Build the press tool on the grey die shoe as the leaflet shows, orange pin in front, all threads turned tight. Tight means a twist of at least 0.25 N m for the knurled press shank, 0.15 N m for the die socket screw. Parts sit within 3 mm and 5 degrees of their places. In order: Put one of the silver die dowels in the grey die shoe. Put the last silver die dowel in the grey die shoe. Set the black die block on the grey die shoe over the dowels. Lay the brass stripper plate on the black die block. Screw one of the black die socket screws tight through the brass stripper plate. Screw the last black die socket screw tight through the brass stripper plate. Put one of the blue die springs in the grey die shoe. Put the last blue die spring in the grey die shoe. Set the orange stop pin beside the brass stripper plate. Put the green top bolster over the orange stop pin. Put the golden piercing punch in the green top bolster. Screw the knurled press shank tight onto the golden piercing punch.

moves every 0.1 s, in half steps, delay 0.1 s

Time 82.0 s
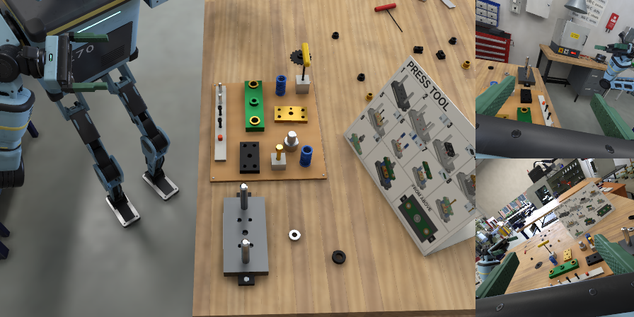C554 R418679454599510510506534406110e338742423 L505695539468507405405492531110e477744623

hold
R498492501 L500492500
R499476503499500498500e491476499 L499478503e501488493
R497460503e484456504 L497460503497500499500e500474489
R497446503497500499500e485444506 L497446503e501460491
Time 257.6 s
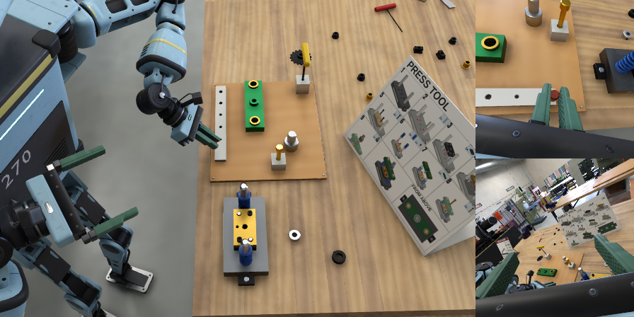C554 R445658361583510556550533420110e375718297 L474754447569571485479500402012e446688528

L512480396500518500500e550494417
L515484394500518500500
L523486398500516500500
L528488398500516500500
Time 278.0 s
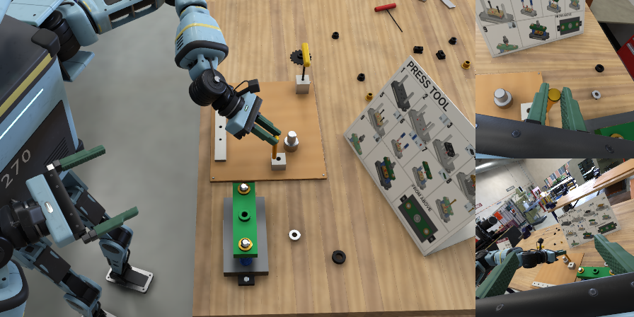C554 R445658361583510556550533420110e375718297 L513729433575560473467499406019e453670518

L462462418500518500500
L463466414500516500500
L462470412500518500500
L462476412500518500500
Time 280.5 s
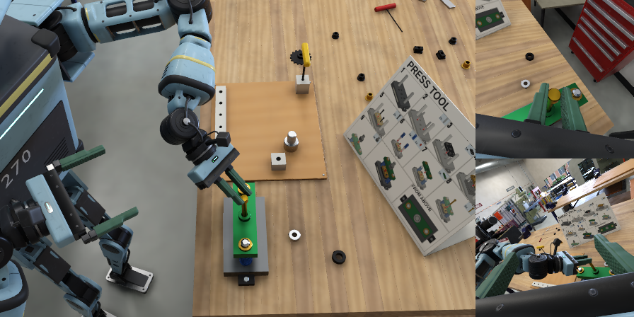C554 R444658361583510556550533420110e375718297 L494725388563560451439500421019e464667488

L500542500
L500542500
L500540500
L500532500
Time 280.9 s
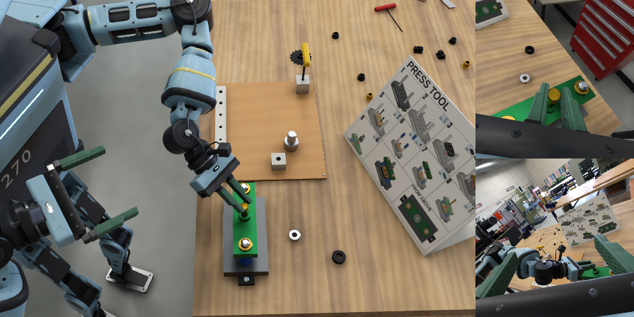C554 R445658361583510556550533420110e375718297 L494735388563560451439500421019e465673487

L501522502
L500516500
L500518500
hold
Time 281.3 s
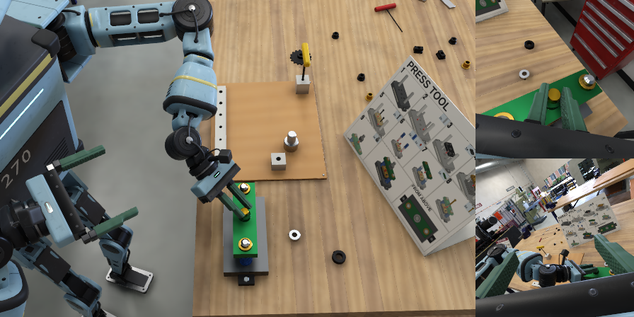C554 R444658361583510556550533420110e375718297 L494740388563560451439500421019e465677487

hold
hold
hold
L500508500501500502513
hold
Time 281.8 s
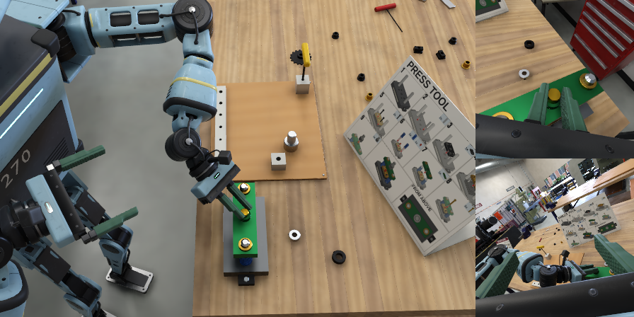C554 R444658361583510556550533420110e375718297 L494741388564559451439500421019e465678486

L500504500
hold
L501492502500498500500
L501484502501494502500
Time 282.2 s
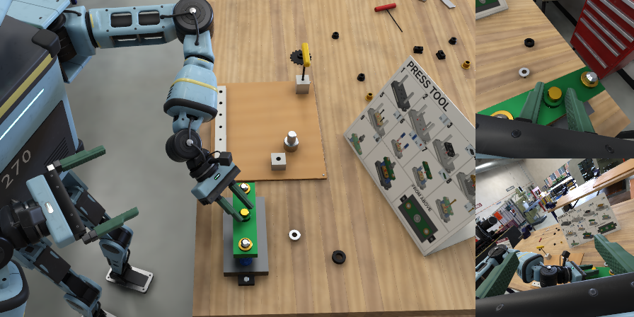C554 R445658361583510556550533420110e375718297 L494742388563560451439500421032e465678486

L503474507504486505500
L509468518506476510500e501462487
L515470531507470512500
L518478540508468514500
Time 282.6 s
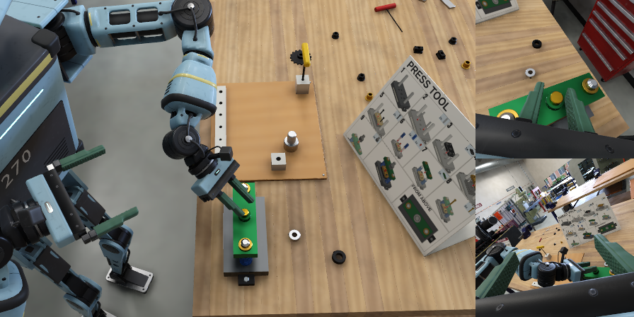C554 R445658361583510556550533420110e375718297 L495737390565564459447500415032e465673485

L520484544506468515500
L521488547506466515500
L522494549504466516534
L521496547504466516500
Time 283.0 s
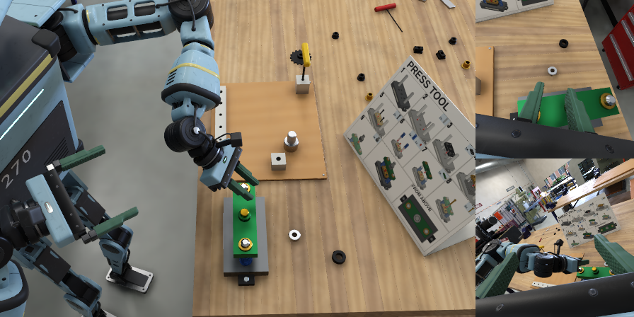C554 R444658361583510556550533420110e375718297 L499733400566573479470500405032e465668485

L523498547504466516500
L523500547502466516500
L521502547500468515500
L521502547500468515500
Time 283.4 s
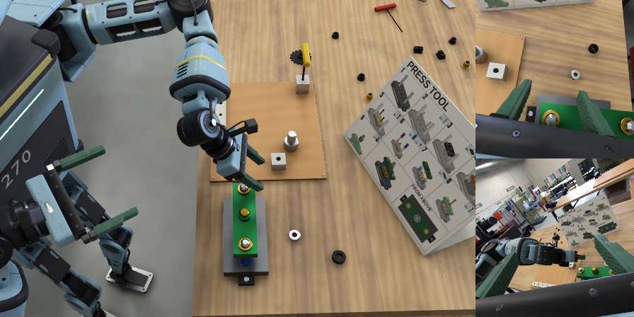C554 R444658361583510556550533420110e375718297 L504732410559581497495500400066e464668486

L522506549498466516500e497496510
L521506547498466516500
L521506547497468514500
L521510547495468515500
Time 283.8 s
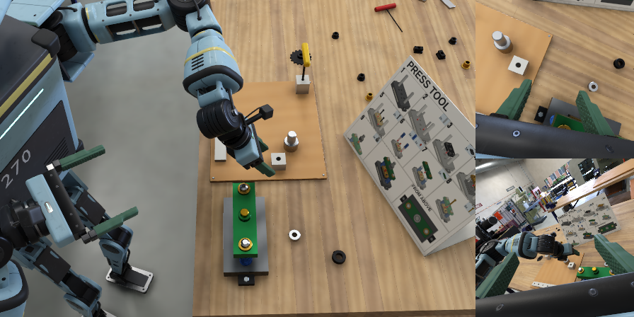C554 R444658361583510556550533420110e375718297 L509733421548587510521500402066e464667489

L521510547495466515500
L521510546493466516500
L521512546493468514500
L521512546493468514500
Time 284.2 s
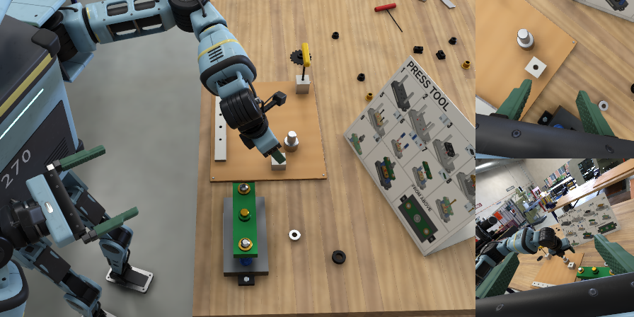C554 R445658361583510556550533420110e375718297 L513735431534592517545500411066e464670491

L521512546493468514500
L521514546490468513500
L520516544489466511500
L520518544489466511500e498508512
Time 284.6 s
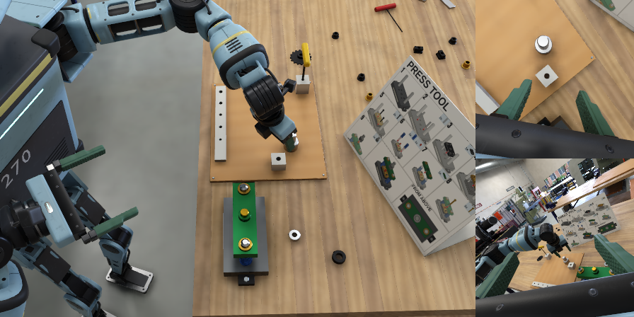C554 R445658361583510556550533420110e375718297 L518738441520596518565500424066e463672494

L520520544489468509500e498508512
L519520542487468510500
L518524540486468508500
L518530540486468508500
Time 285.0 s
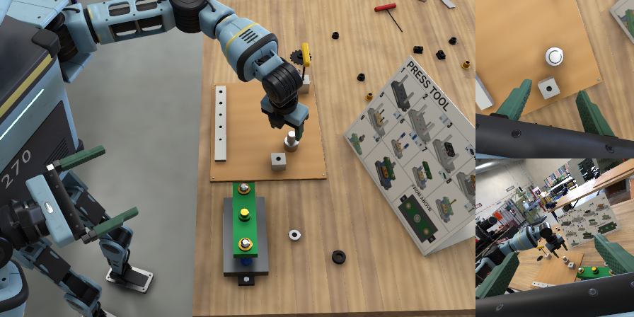C554 R444658361583510556550533420110e375718297 L522742451509599513583500444066e462675497

L518532534486468508500
L513536527487468505500
L509536518491474504500
L505528511493484503500
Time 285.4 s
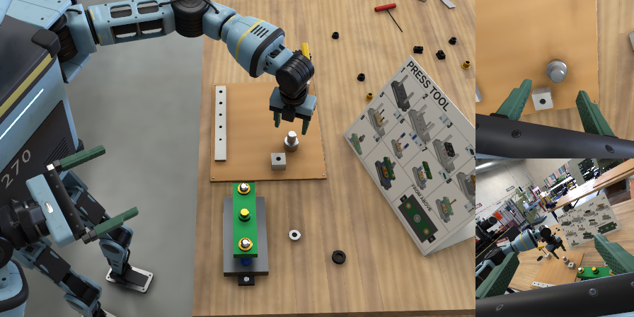C554 R445658361583510556550533420110e375718297 L526749458501600504594500466066e462680499

L501520502496492500500
L500508500497496499500
L500502500
hold
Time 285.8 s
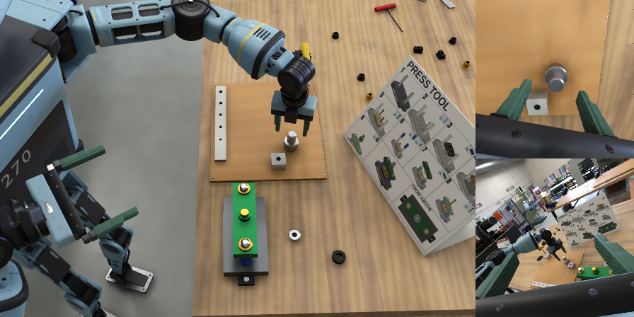C554 R445658361583510556550533420110e375718297 L526754459500600500597500474066e462683499

hold
L503514501
L505528502
L503536501
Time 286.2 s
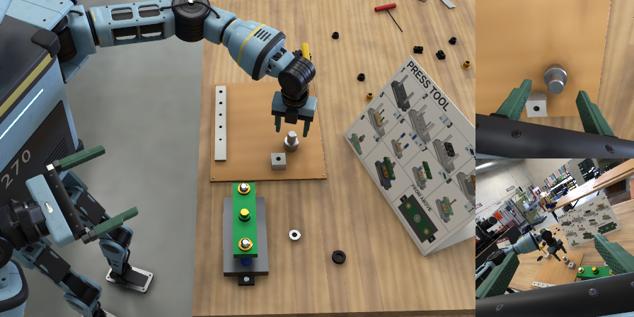C554 R444658361583510556550533420110e375718297 L526756460500600500597500474066e462684499

L502538499
L500540500
L500538500e502512488
L501534502
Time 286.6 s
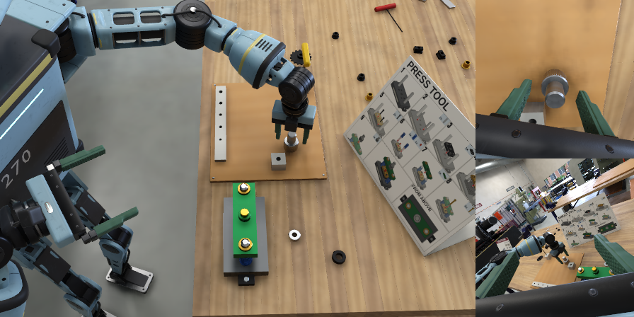C554 R445658361583510556550533420110e375718297 L527764460500600500597500474066e462688497

L502528499
L499520498
hold
hold
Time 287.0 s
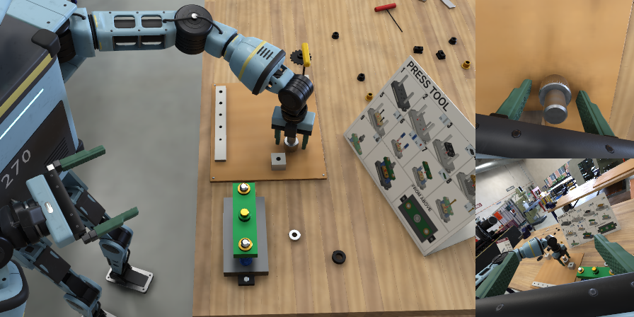C554 R445658361583510556550533420110e375718297 L527770460500600500597500474066e462690495

L501498502500500500460
L501500502500500500460
L500500500500500500460
L500500500500500500460
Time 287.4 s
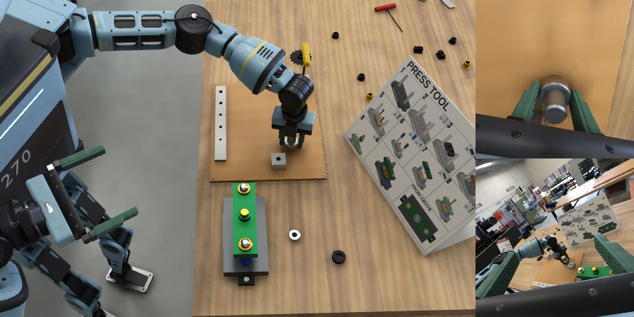C554 R444658361583510556550533420110e375718297 L527769460500600500597500474042e462690495

L500500500500500500490
L500500500500500500490
L500500500500500500490
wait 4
L500488500500496500500
L499474498500490500500
L497458493500480500500
L492448486500472500500
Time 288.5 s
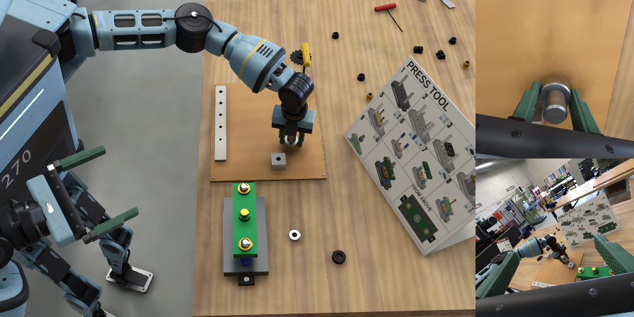C554 R445658361583510556550533420110e375718297 L527767460500600500597500477042e462689496

L489442479500468500500
L485444474500464500500
L483450468500464500500
L482454462498466501500e502472495
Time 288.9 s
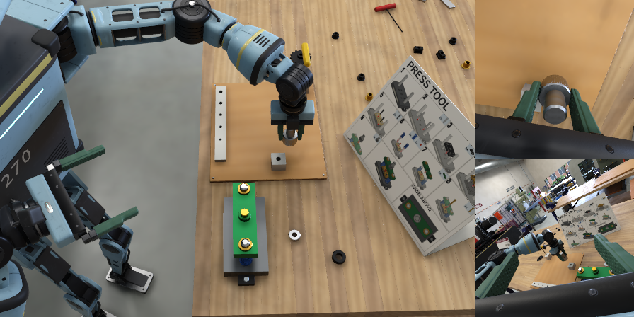C554 R445658361583510556550533420110e375718297 L525755455500600500600500501042e462684498

L481456458498466501500e504472490
L477456455500464500500
L476462456501464502500
L477462453498464501500
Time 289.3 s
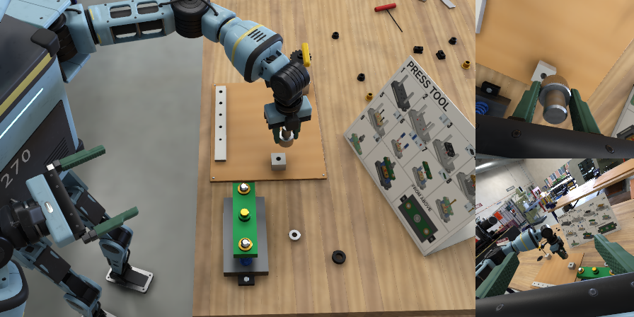C554 R445658361583510556550533420110e375718297 L520746447500600500596500528042e462678497

L476466451498464501500
L475468450500464500500
L475470450500464500500
L475472450500466500500e505482476
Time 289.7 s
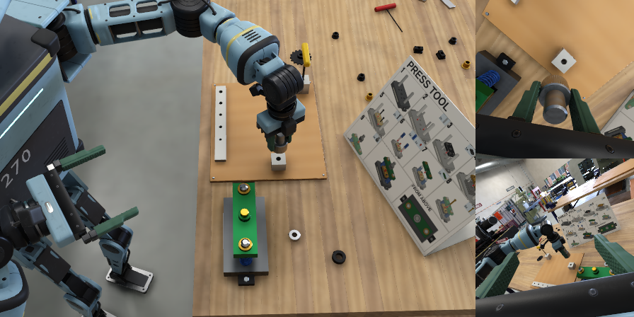C554 R445658361583510556550533420110e375718297 L515739436500600500585500553042e463675493

L475472450498466501500e505480474
L474474448498464501500e503484471
L474474446500464500500e502486469
L472480447500464500500e504490466
